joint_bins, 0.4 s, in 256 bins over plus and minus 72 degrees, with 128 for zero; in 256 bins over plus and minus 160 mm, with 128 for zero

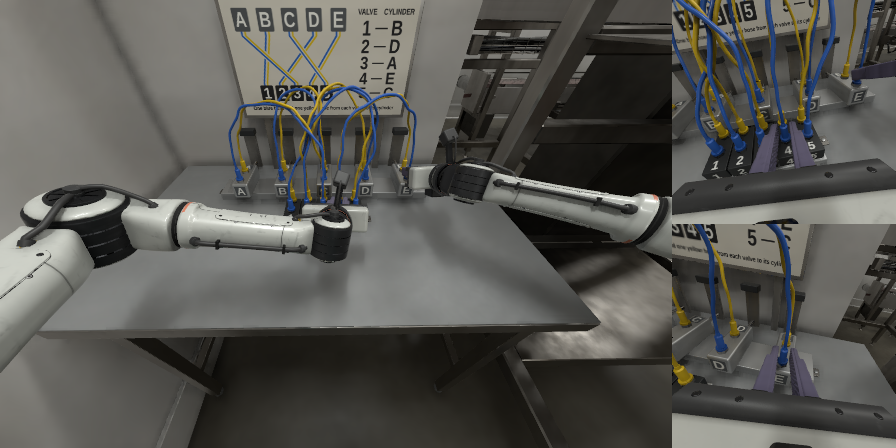R joints 85 45 -95 92 24 -42 75, 730 -215 109, 90 10 -42, 11 -99 0, 21. L joints 83 15 -101 99 15 -78 98, 626 -8 76, 90 -7 -42, -7 -100 1, 21. Torso joints 303. Base. Head 0 43. Camera 153 0 438, 73 0 -68, 0 -100 0

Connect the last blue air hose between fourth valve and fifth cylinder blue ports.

130 134 128 139 131 123 126 41 129 132 129 139 129 122 127 41 128 128 128 128 128 128
